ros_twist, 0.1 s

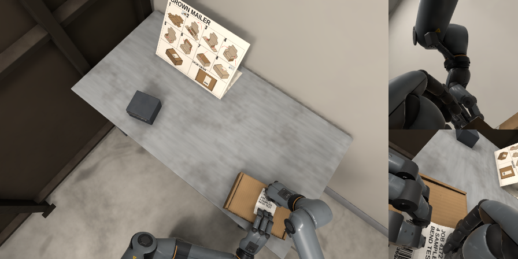R 618 -127 895, -6 -12 -99, 44 89 -14, 0, tips 15 39 123, 24 49 123, 6 49 123, -13 51 121. L 540 -122 921, 92 -1 -40, -40 1 -92, 26, tips 17 -23 124, 25 -65 125, 6 -65 125, -14 -66 121. Base. Camera 461 141 1827, 29 12 -95, 43 -90 1

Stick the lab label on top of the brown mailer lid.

right_twist: {linear: {x: 0.000, y: 0.000, z: 0.000}, angular: {x: 0.00, y: 0.00, z: 0.00}}
right_gripper: {position: 0.000}
right_thumb: {thumb_x: 0.000, thumb_y: 0.000, thumb_z: 0.000}
right_index: {index_x: 0.000, index_y: 0.000, index_z: 0.000}
right_middle: {middle_x: 0.000, middle_y: 0.000, middle_z: 0.000}
right_ring: {ring_x: 0.000, ring_y: 0.000, ring_z: 0.000}
left_twist: {linear: {x: -0.003, y: 0.000, z: 0.004}, angular: {x: 0.03, y: 0.30, z: 0.00}}
left_gripper: {position: 0.025}
left_thumb: {thumb_x: 0.000, thumb_y: 0.000, thumb_z: 0.000}
left_index: {index_x: 0.000, index_y: 0.000, index_z: 0.000}
left_middle: {middle_x: 0.000, middle_y: 0.000, middle_z: 0.000}
left_ring: {ring_x: 0.000, ring_y: 0.000, ring_z: 0.000}
cmd_vel: {linear: {x: 0.000, y: 0.000}, angular: {z: 0.00}}
